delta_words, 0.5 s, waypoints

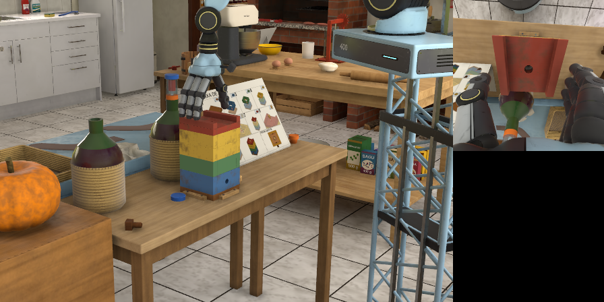R -57 471 2096, -1 100 0, -61 0 -79, 152, tips 0 -90 176, 30 88 178, 0 87 179, -30 87 178. Base. Camera 752, 0 28 96, 100 -1 0

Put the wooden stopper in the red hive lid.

R up 15 tipright 1t500500500i500500500m500501500r500500500 B500500500
